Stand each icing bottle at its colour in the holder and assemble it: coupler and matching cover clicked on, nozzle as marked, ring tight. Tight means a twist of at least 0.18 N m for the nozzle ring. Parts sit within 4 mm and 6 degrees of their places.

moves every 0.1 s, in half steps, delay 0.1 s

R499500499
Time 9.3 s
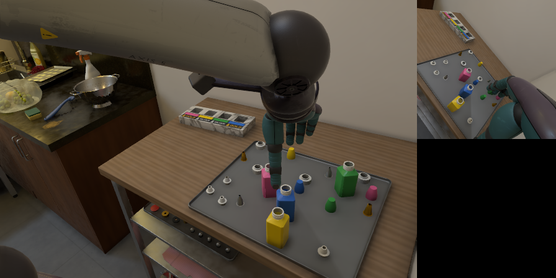C532 R519571347500600500531500595096t515488623i521606624m504606625r487607622l472604602e435486300

B503502498
B509508492
B518515484
B528522476
B536528469
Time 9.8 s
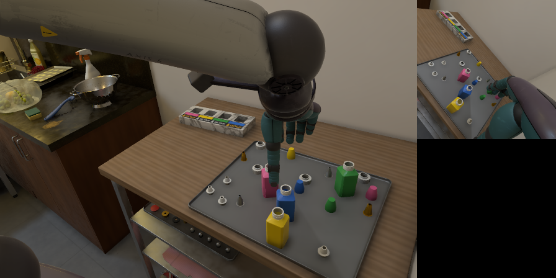C532 R519571351500600500536500593096t515488623i521606624m504606625r487607622l472604602e432486308

B542532464
B547535460
B550538457
B551539455
B550538456
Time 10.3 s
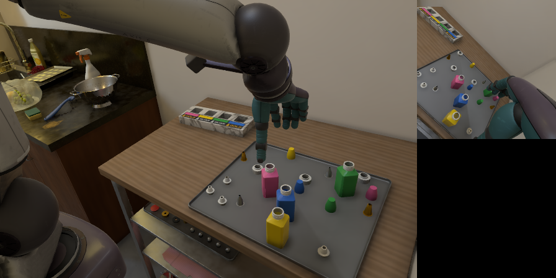C532 R519571366500600500550500587096t515488623i521606624m504606625r487607622l472604602e427486337

B548536459
B544533463
B538529467
B530523473
R500498494 B521517480
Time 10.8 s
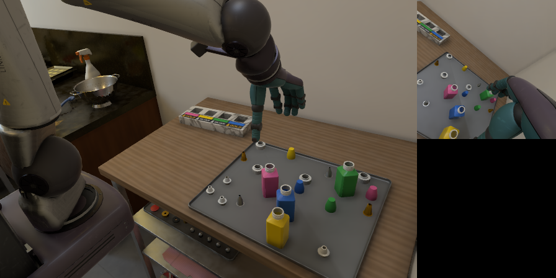C532 R521571380500600500561500579096t515488623i521606624m504606625r487607622l472604602e426486362

B513510489
hold
hold
hold
hold
